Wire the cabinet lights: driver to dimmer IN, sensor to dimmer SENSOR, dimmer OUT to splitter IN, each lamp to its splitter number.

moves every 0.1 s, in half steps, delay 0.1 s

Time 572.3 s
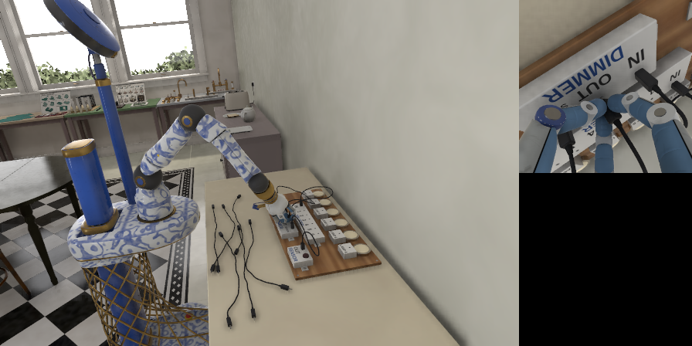C522 R515677548541583538559445559005t500492645i512505646m489504647e437564538

hold
R498506500t500508496i484492491m517493490
R496512498t500509495i482491489m519492488
R498514498
R500516500m519491488
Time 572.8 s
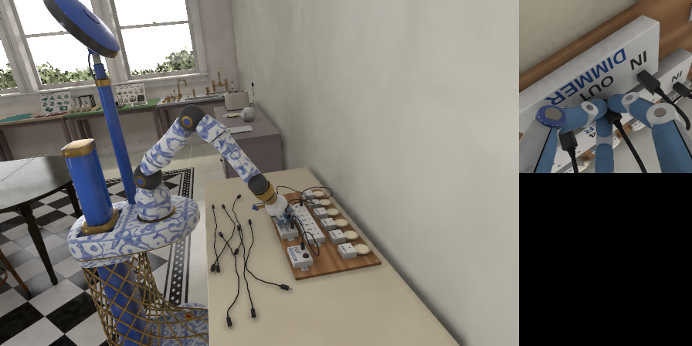C522 R514678548541583538559444559005t500493644i512504646m490505646e437564538

R500516500
R500514500i481492489
hold
Rt500505498
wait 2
R500506500t500502499i490496495m510496495
R500502500t500500499i500499500m501500500
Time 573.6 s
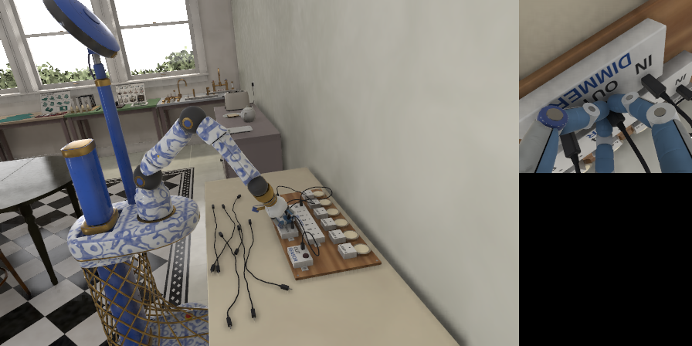C522 R514679548541583538559444559003t500496643i512504646m490504646e438565537

R500500500t500499500i501500500m499500500
R500498500t500498500i501501500m499500500
R500494500t500497500i501501499m499501499
R498486498t500497500i502501499m498501499
R494476496t500492502i504504500m496504500
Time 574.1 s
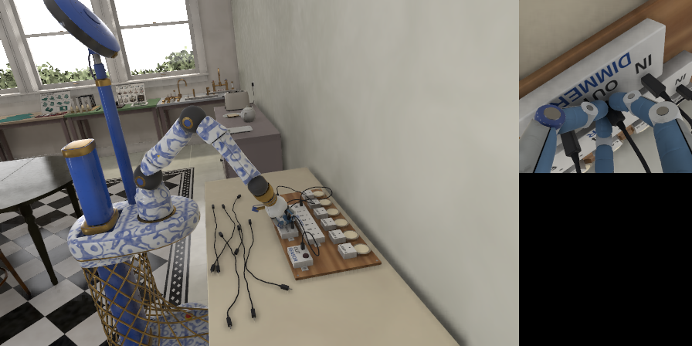C522 R514679548541583537559445559008t500493643i515505646m487505647e438565537

R491466491i502504500m497503500
R480446478t500490502i504505501m495504500
R467428463498498500500t500492502i501503501
R460422447490488499500
R459428435478478498500m499501501
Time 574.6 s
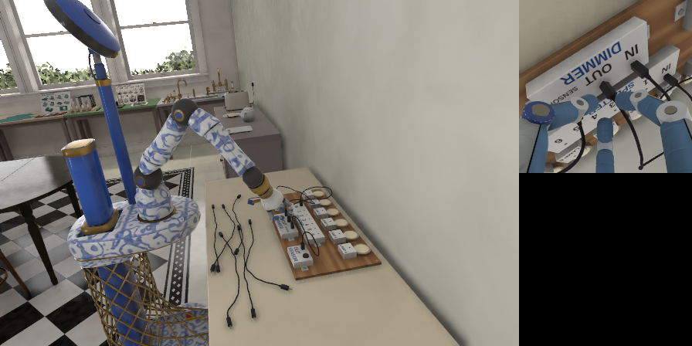C522 R509667543541583537558445560024t500481646i519510646m482510646e430557539

R463446431462466497500t500499500
R469464431452456494500t500499500
R475482430448450494500
R478494426446450496500
R480502424444450494500
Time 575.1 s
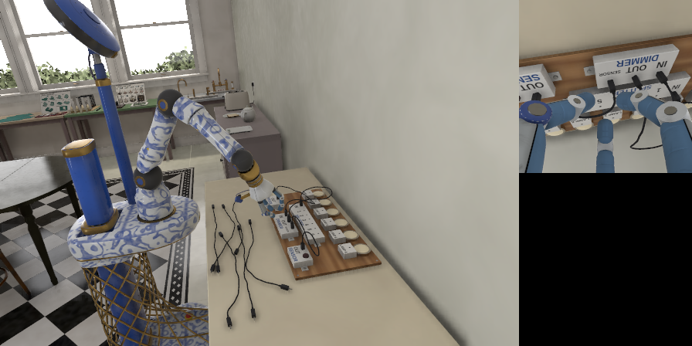C522 R500655525536591520532468589027t500479646i518511647m481511647e420550542

R482508424444450494500
R482512422444450494500
R484514425444450494500
R482516424444450494500
R480518424444450494500
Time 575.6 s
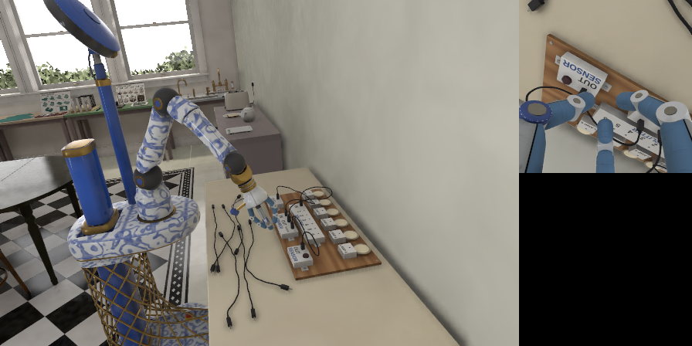C522 R496657504540591491486516598027t500479647i518511647m481511647e416548541

R480522422444450494500
R482524422444450494500
R486530425444450494500e506520450
R491540431446452494500e533530466
R500558444456458495500e558546472
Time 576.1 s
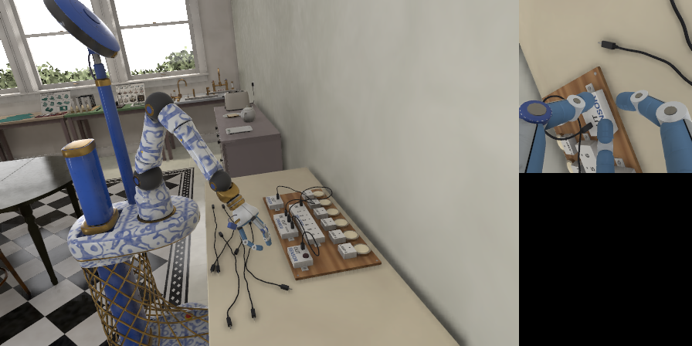C522 R491662483554578468450560562027t500479647i518511647m481511647e414551529

R504570446466468495500e576560478
R507566462480482496500e575558488
R509556481e562550497
R507534492
R504510498498500500500
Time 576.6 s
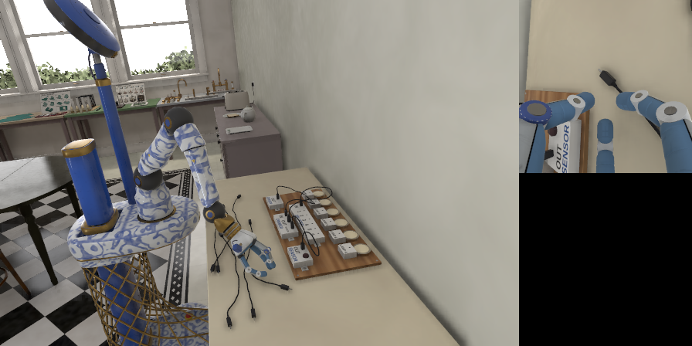C522 R493678472565567466441574532027t500479647i518511647m481511647e430564523

R500500500
hold
hold
hold
R521506486e518514503
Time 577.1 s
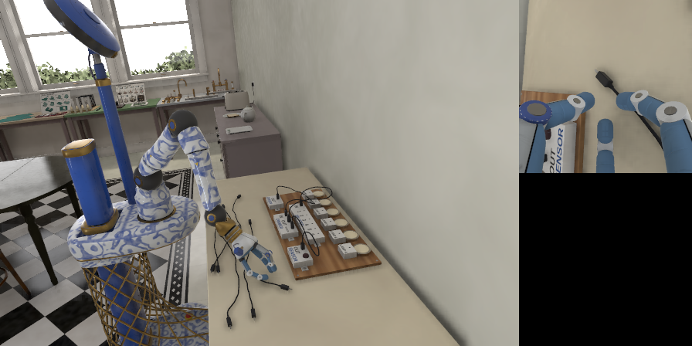C522 R494679471566567465441574531027t500479647i518511647m481511647e432565524

R542512471500502500500e530530500
R549522468
R540524473
R528524480
R517522491t500503500i498498500m503498500
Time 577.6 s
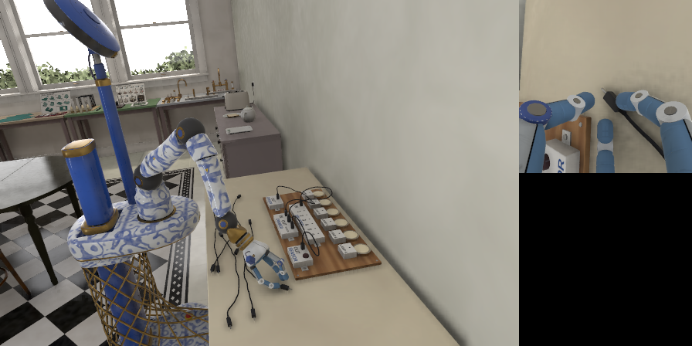C522 R503684465565567465441574532027t500479647i518511647m481511647e437572522

R506520496t500505500i496497500m505497500
R502518500t500505500i496497500m505497500
R500516500t500505500i495498500m505498500
R500516500t500505500i495500500m505500500
Rt500505500i495501501m505501501e512510507
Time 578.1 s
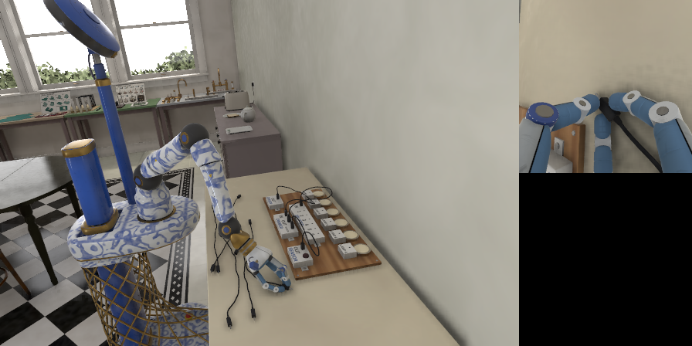C522 R505688464565567464441575532012t500485647i514504646m487503646e440577521

Rt500505500i500505501m500505501
Rt500502499i496503499m504503499
Rt500506496i491500496m509500496
Rt500509494i486497493m514498493
Rt500510494i486497493m515497493
hold
R500506500t500509496i487498494m514498494
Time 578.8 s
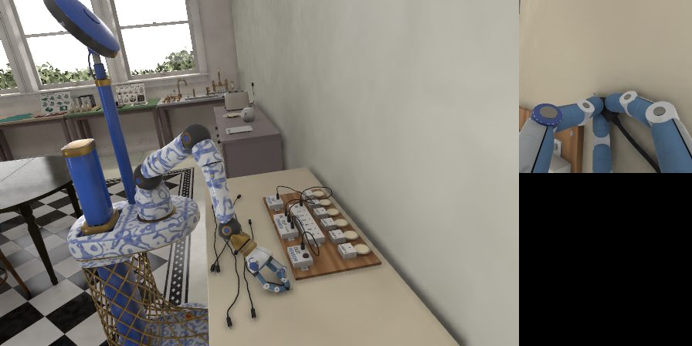C522 R505689464565567464442575532007t500489646i512502645m489501645e442578522

R500494500
R500482500t500508496
R500470500t500506497i486496493m515496492
R498462500t500504498i485495492
R500464500
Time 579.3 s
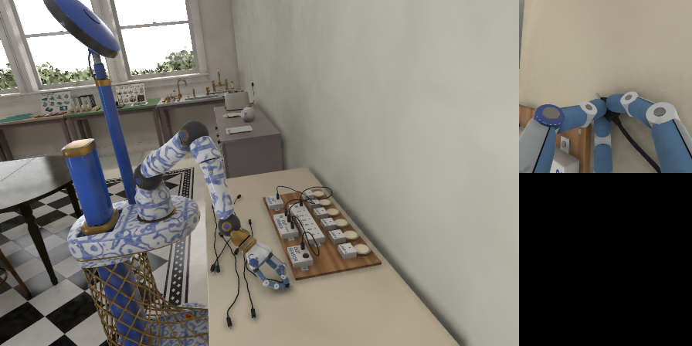C522 R505684464565567464441574532005t500492644i512503645m489502646e440575522

R500470500t500503499
R500482500i485496492
Rm516496491
hold
hold
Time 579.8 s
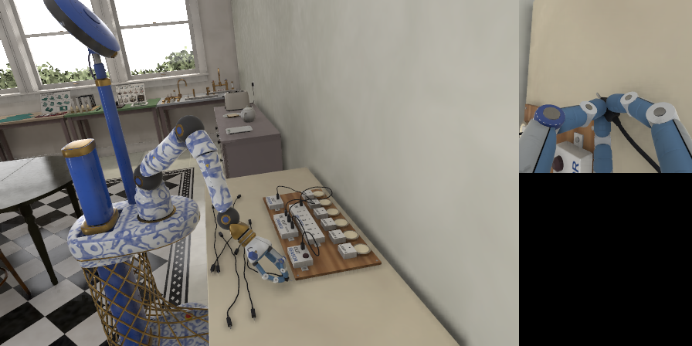C522 R505679464565567464441574532005t500492644i512503645m489502646e437570523

R502474524502504498500m515496492
R504446548508508499500
R507424571522522498500i484497492
R508416579537536495500t500502499m516497492
R510420585547546494500
